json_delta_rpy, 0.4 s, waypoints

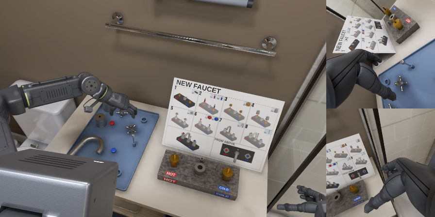R 487 -275 262, 16 74 -65, 92 -35 -18, 81, tips 13 -10 103, 18 89 104, 3 90 105, -11 90 102, -24 88 86. L 523 347 168, 17 11 -98, -50 87 1, 77, tips 13 5 105, 20 -84 105, 5 -84 105, -8 -34 55, -18 -33 50. Base. Camera 69 -142 885, 58 38 -72, 56 -83 1

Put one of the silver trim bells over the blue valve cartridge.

{"right": {"position": {"x": 0.0, "y": -0.2, "z": 0.0}}, "left": {"position": {"x": 2.9, "y": 127.5, "z": -36.0}, "rotation": {"roll": 2.8, "pitch": -5.2, "yaw": 6.0}, "grip": 0.96, "thumb": {"thumb_x": 0.1, "thumb_y": 0.0, "thumb_z": 0.0}, "index": {"index_x": -0.3, "index_y": -0.8, "index_z": 0.1}, "ring": {"ring_x": -0.1, "ring_y": 0.0, "ring_z": -0.2}, "little": {"little_x": 0.5, "little_y": -0.3, "little_z": -0.5}}, "base": {"forward": -0.2, "left": 0.2, "turn_left": 0.0}}
